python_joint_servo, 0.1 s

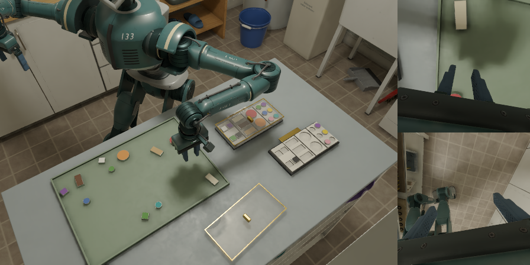R joints 50 82 -23 125 -77 115 -137, 310 -367 170, 0 0 -100, 0 -100 0, 110. L joints 89 95 -85 126 92 -93 90, 308 406 70, -1 1 -100, 86 -52 -1, 32. Torso joints 338. Base. Camera 812 702 958, -54 -28 -79, -47 88 0
right.servo_j([0.877, 1.437, -0.397, 2.186, -1.351, 2.015, -2.395])
right.gripper.move(0.110)
left.servo_j([1.546, 1.663, -1.491, 2.195, 1.603, -1.624, 1.563])
left.gripper.move(0.032)
torso.move(0.338)
base.move(0.000, 0.000, 0.000)

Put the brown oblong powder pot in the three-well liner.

right.servo_j([0.877, 1.438, -0.396, 2.186, -1.349, 2.013, -2.395])
left.servo_j([1.528, 1.424, -1.469, 2.145, 1.598, -1.631, 1.742])
